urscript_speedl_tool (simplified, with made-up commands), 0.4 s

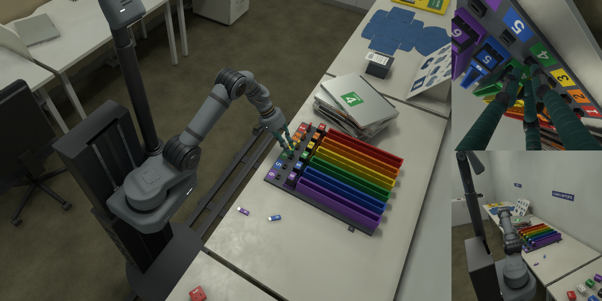R 284 1129 873, 51 80 -32, -67 60 43, 21. Base. Camera 1192, 0 79 61, 100 0 0

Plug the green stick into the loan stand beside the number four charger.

speedl(in_tool([0.000, 0.013, 0.026, 0.00, 0.00, 0.00]), a=5)
rq_move(255)
set_base([0.000, 0.000, 0.000])
